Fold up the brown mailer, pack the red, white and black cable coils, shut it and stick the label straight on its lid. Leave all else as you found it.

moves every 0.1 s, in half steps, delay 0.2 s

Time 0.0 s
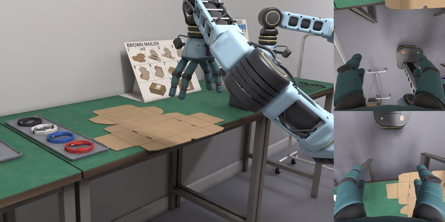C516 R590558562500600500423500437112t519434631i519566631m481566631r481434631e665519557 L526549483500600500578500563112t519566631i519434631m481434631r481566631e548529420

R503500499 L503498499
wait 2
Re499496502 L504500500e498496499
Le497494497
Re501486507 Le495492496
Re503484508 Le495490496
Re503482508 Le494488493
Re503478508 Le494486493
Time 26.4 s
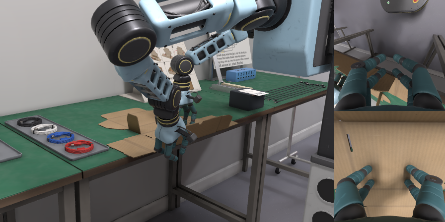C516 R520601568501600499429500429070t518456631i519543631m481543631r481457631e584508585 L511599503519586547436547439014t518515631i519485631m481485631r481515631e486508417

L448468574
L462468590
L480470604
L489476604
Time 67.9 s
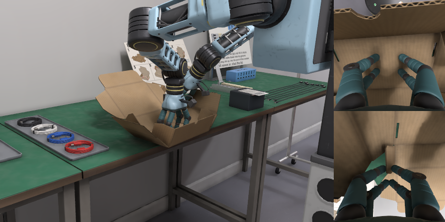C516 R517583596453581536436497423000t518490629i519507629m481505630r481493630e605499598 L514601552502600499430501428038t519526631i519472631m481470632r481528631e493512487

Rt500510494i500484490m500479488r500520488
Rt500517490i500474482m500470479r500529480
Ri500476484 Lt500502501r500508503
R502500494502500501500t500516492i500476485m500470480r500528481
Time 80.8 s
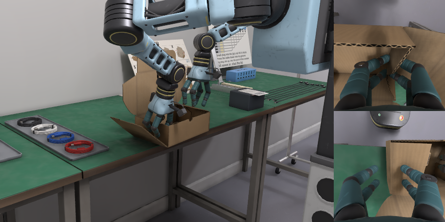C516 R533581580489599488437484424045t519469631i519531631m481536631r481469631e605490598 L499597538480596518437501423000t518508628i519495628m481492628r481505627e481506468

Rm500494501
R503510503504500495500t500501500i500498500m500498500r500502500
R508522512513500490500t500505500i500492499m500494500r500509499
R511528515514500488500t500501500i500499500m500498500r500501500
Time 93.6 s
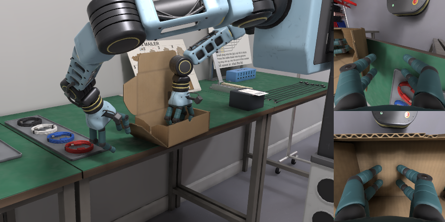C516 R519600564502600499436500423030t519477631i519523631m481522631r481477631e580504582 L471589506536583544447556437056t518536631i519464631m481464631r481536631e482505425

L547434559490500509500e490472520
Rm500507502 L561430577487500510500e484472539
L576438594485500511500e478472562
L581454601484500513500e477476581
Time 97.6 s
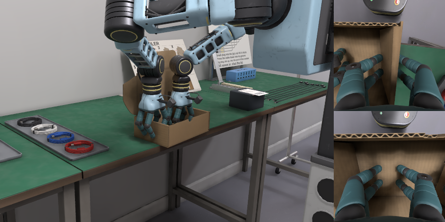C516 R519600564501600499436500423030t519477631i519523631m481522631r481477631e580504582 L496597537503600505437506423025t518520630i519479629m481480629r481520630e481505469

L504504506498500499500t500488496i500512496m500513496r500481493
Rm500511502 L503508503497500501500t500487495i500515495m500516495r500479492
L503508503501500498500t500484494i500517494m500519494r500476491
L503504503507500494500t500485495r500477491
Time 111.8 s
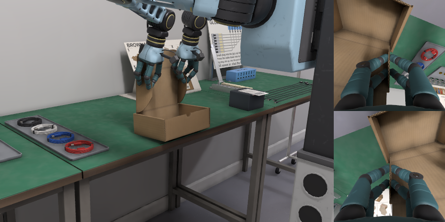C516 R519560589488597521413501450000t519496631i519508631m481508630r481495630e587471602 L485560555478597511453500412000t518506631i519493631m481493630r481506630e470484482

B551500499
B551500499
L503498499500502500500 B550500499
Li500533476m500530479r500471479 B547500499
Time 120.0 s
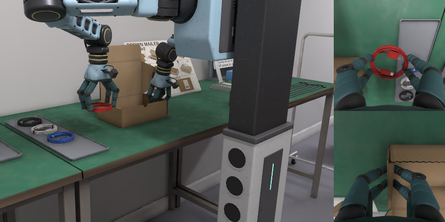C516 R498593616486598514430500429003t519492630i519511630m481511631r481491630e561496640 L454574543499600499429499430073t519544631i519455631m481455631r481543631e434494478

L560488631
L558490632
L555494633
Rt500520489r500530480 L551502632
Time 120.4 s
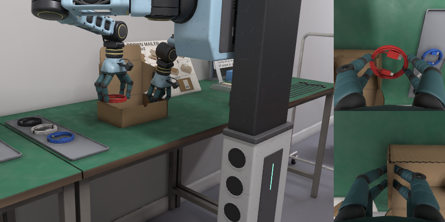C516 R498593616485598514430500429003t519492630i519511630m481511631r481491630e561496640 L464573564499600499429499430073t519544631i519455631m481455631r481543631e433495502

L542530617
L532564600
L519598575e545552575
L509616551
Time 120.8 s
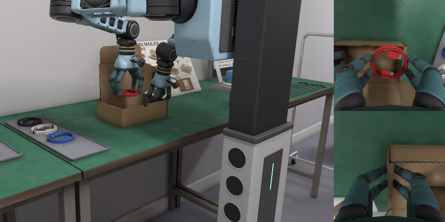C516 R498593616485598514430500429003t519492630i519511630m481511631r481491630e561496640 L471575585499600499429498430073t519544631i519455631m481455631r481543631e439500521

L501616529
L499604513
L497576503
L499548497t500490500i500515500m500516500r500486500
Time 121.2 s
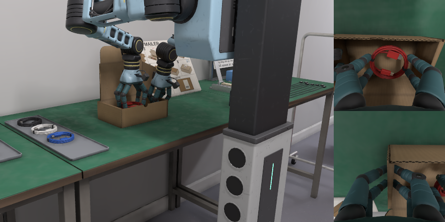C516 R498593616485598514430500429003t519492630i519511630m481511631r481491630e561496640 L473592593500600499429499430073t519544631i519455631m481455631r481543631e446509529

L497524497t500497500i500505500m500505500r500495500
Lt500501500i500499500m500499500r500501500
Lt500503500i500497500m500497500r500503500
Lt500505500i500495500m500495500r500505500
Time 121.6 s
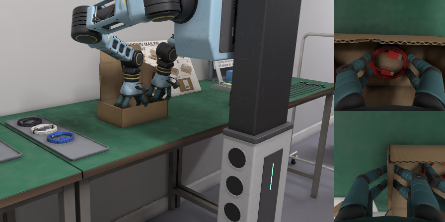C516 R498593616485598514429500429003t519492630i519511630m481511631r481491630e561496640 L473600593499600500429499430075t519545631i519454631m481454631r481544631e447512529

hold
Li500498500m500498500r500504500
hold
hold
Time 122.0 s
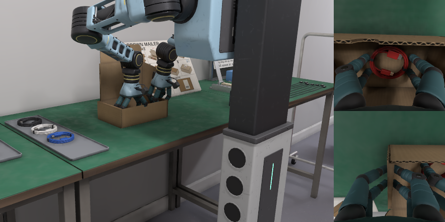C516 R498593616485598514430500429003t519492630i519511630m481511631r481491630e561496640 L473600593499600500429499430084t519550631i519450631m481450631r481549631e447512529

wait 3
L499500497
hold
hold
L502452496t500502500i500498500m500498500r500502500
L502408494e479452489
L501376483e467430475
L500376463t500503500i500497500m500497500r500503500
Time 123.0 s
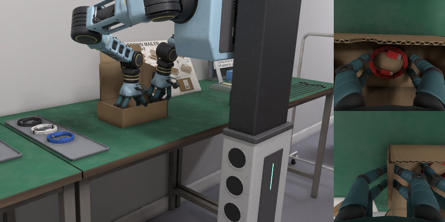C516 R498593616485598514430500429003t519492630i519511630m481511631r481491630e561496640 L473595593499600500429500430086t519551631i519449631m481449631r481551631e445510528

L483406430
L463442402
L437472387
L419490382
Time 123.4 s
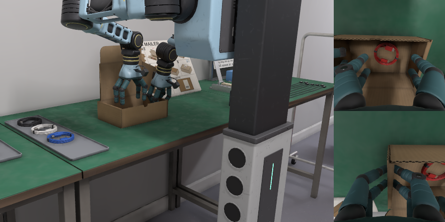C516 R498593616485598514430500429003t519492630i519511630m481511631r481491630e561496640 L470579585499600501429500430091t519554631i519447631m481446631r481553631e438500519

L407496385e472482376
L403498390
L399498393
L397500394
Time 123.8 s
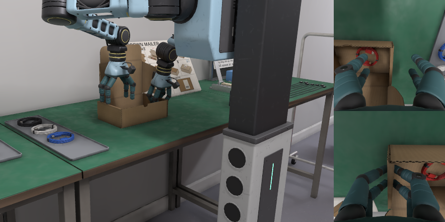C516 R498593616485598514429500429003t519492630i519511630m481511631r481491630e561496640 L456577567499600501429500430092t519554631i519447631m481446631r481554631e433497498

L390504405
L383508417
L373514441e508494449
L366520464
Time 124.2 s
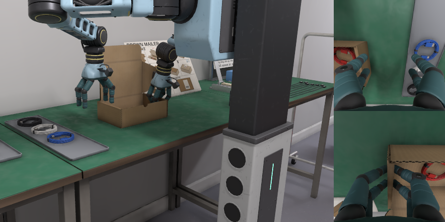C516 R498593616485598514429500429003t519492630i519511630m481511631r481491630e561496640 L439578552500600501429500430092t519554631i519447631m481446631r481554631e433496480

L361524485
L362526499
Rt500519490m500467478r500531479 L378524508
L400520511
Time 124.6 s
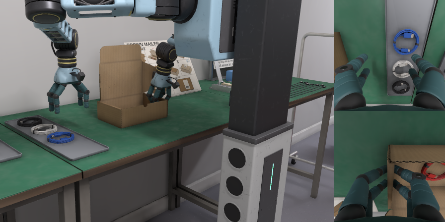C516 R498593616485598515429500429003t519492630i519511630m481511631r481491630e561496640 L417582548501600500429500430092t519554631i519447631m481446631r481554631e434497479

L437512511
hold
hold
hold
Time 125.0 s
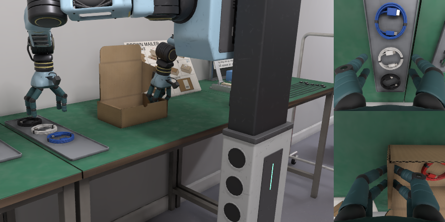C516 R498593616485598515429500429003t519492630i519511630m481510631r481491630e561496640 L404584549500600500429500430092t519554631i519447631m481446631r481554631e433499485

hold
hold
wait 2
L504498502
hold
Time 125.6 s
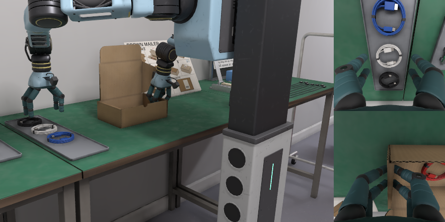C516 R498593616485598515429500429003t519492630i519511630m481510631r481491630e561496640 L404585550500600500429500430092t519554631i519447631m481446631r481554631e433499485

hold
hold
L499534508500502500500
L494566515501504498500
L495582513
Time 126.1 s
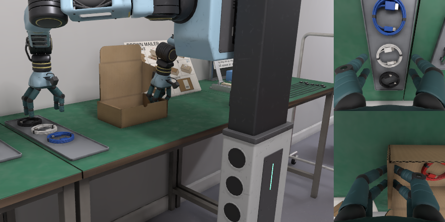C516 R498593616485598515429500429003t519492630i519511630m481510631r481491630e561496640 L404586550500600500429500430092t519554631i519447631m481446631r481554631e433499486

L499574508t500499500m500501500
L501556503t500494501i500507501m500507501r500493501
L503536499t500499500i500500499m500501500r500500499e502514520
L503518499t500494501i500508501m500508501r500492501
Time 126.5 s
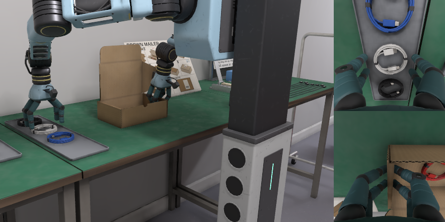C516 R498593616485598514429500429003t519492630i519511630m481511631r481491630e561496640 L403599552501600500428501431087t519551631i519449632m481449632r481551632e434506492

Lt500501499i500498499m500498499r500501499
Lt500501500
Lt500496499i500504499m500503499r500496499
Lt500499500i500501500m500501500r500499500
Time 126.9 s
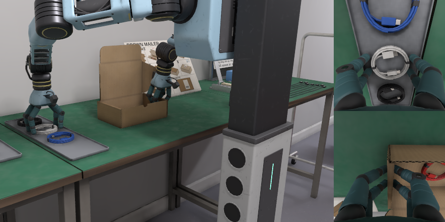C516 R498593616485598515429500429003t519492630i519511630m481510631r481491630e561496640 L403600552500600500428500431086t519551631i519449631m481449631r481550631e434506493

Lt500494501i500508501m500508501r500492501
Lt500495500i500505500m500505500r500495500
hold
Lt500499500i500502500m500502500r500498500
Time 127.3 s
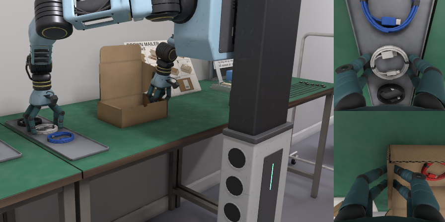C516 R498593616485598515429500429003t519492630i519511630m481510631r481491630e561496640 L403600552500600500428500431076t519546631i519454631m481453631r481546631e434506493

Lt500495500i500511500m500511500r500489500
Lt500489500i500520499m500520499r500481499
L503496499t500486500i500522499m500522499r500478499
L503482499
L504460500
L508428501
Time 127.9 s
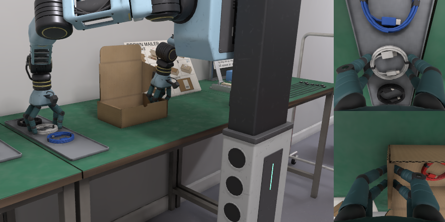C516 R498593616485598515429500429003t519492630i519511630m481510631r481491630e561496640 L403600552500600500428500431073t519545631i519456631m481455631r481545631e434506493

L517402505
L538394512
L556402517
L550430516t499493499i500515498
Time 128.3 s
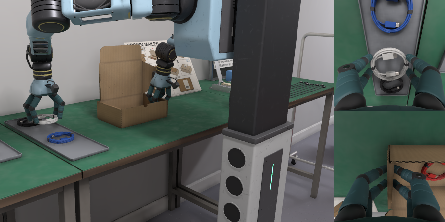C516 R498593616485598515429500429003t519492630i519511630m481510631r481491630e561496640 L405587553500600501428500431065t519540631i519460632m481454631r481547631e433500488

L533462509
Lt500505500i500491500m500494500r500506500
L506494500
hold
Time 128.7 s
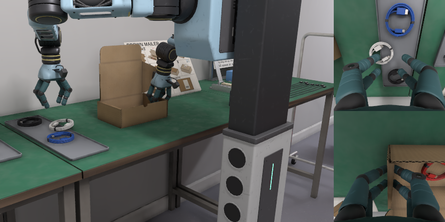C516 R498593616485598514429500429003t519492630i519511630m481510631r481491630e561496640 L411578555500600500428500431051t519536631i519469631m481469631r481530631e433497485

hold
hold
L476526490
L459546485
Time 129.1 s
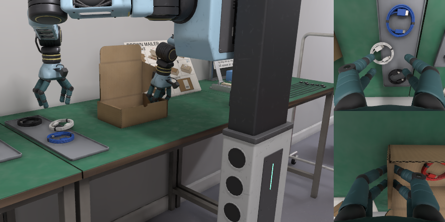C516 R498593616485598515429500429003t519492630i519511630m481510631r481491630e561496640 L411578555500600500428500431062t519539631i519461631m481461631r481539631e433497486

L482522492
L519480506
L537462511
hold
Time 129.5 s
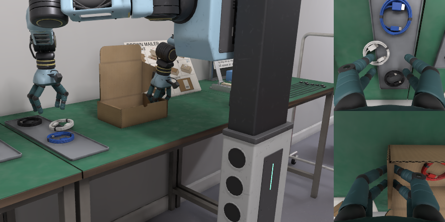C516 R498593616486598515429500429003t519492630i519511630m481510631r481491630e561496640 L408582554501600500428501431062t519539631i519461631m481461631r481539631e433499486

L514486502499500502500
hold
hold
hold
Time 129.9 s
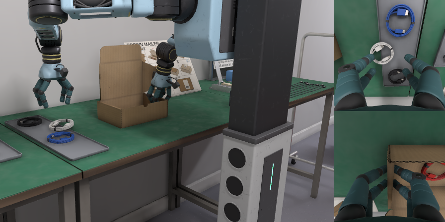C516 R498593616485598515429500429003t519492630i519511630m481510631r481491630e561496640 L411578555500600500428500431062t519539631i519461631m481461631r481539631e433497485

L507506505503500497500t500512500i500488500m500488500r500512500
L511512511507500494500t500516500i500484500m500484500r500516500
L513520516508500490500
L515524517511500489500
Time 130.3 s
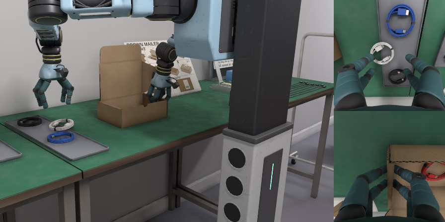C516 R498593616485598515429500429003t519492630i519511630m481510631r481491630e561496640 L411579555501600501428502431079t519548631i519453631m481453632r481547632e433498486

L515528517510500491500
L513532516510500491500
L509536515
L509540510
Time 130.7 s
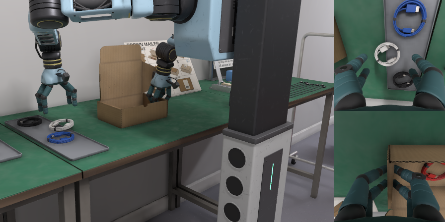C516 R498593616485598515429500429003t519492630i519511630m481510631r481491630e561496640 L413584558507600507428509431093t519555631i519446631m481446631r481554632e433500487

L506540507
L505542504e501514524
L505546504
L505550504i500501500
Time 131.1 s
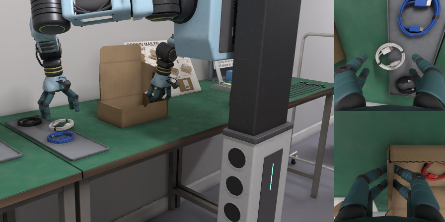C516 R498593616485598515429500429003t519492630i519511630m481511631r481491630e561496640 L414590560508599508428512431094t519555631i519446631m481445631r481555631e433504490

L506544502t500496501i500507501m500506501r500494501
L504532502t500498500i500501500m500501500r500498500
L504520502t500495501i500507501m500507501r500493501
Lt500501499i500499499m500499499r500502499
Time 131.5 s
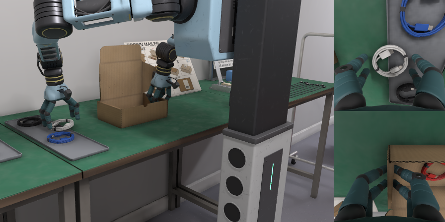C516 R498593616485598515429500429003t519492630i519511630m481510631r481491630e561496640 L415598561508599508428512431088t519553632i519449632m481448632r481552632e434506493

L503502499t500501499i500498499r500502499
Lt500496499i500504499m500503499r500497499
Lt500488500i500512500m500511500r500489500
Lt500487500m500512500
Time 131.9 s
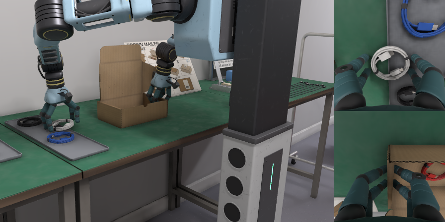C516 R498593616485598515429500429003t519492630i519511630m481510631r481491630e561496640 L415599561508599508428511431087t519552631i519449631m481449631r481552631e434507493

Lt500498500i500503500m500503500r500497500
Lt500495500i500510500m500510500r500491500
Lt500489500i500518499m500518499r500483499
Rt500518491r500531478 L503496499t500486500i500522499m500522499r500478499
L503482499
L503464499
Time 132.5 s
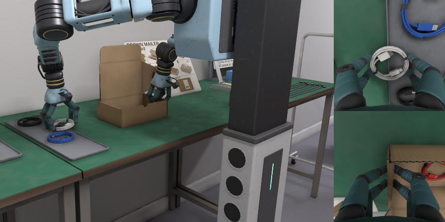C516 R498593616485598515429500429003t519492630i519511630m481510631r481491630e561496640 L415599561508599508428511431071t519544631i519457631m481456631r481545631e434507493

L507436499496500505500i500520498
L515412500490500509500
L530400502486500512500
L539402501486500514500e494450498
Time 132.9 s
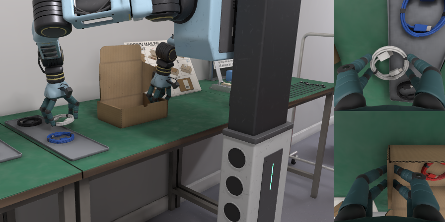C516 R498593616486598514429500429003t519492630i519511630m481510631r481491630e561496640 L415591561506600507428509431071t519544631i519457631m481456631r481545631e433503490

L534430501
L522460500
hold
hold
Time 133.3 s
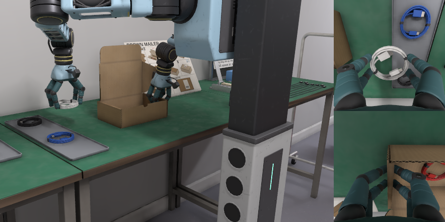C516 R498593616485598514429500429003t519492630i519511630m481510631r481491630e561496640 L420579561500600501428501431071t519544631i519457631m481456631r481545631e432497489

hold
hold
L542496476
L583496457
L620496452
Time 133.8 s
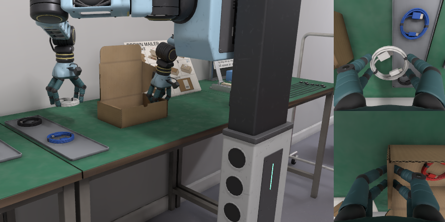C516 R498593616485598514429500429003t519492630i519511630m481510631r481491630e561496640 L420578561500600500428500431071t519544631i519457631m481456631r481545631e432496489

L633496467
L631496509
L622498551e495500574
L616498581e497506605
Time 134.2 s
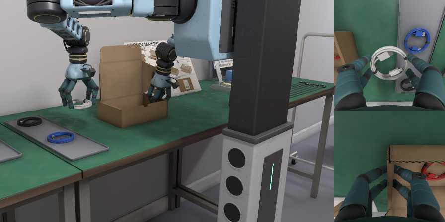C516 R498593616485598515429500429003t519492630i519511630m481510631r481491630e561496640 L438578555499600501428500431071t519544631i519457631m481456631r481545631e433497483

L611498594e506508626
L609498597
L605500602
L595504609
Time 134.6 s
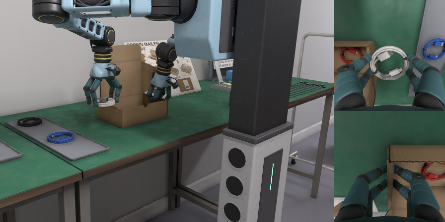C516 R498593616486598514429500429003t519492630i519511630m481510631r481491630e561496640 L456578567499600500428499431071t519544631i519457631m481456631r481545631e433498501

L581514614
L558542604
L536572586e552544589
L516592554
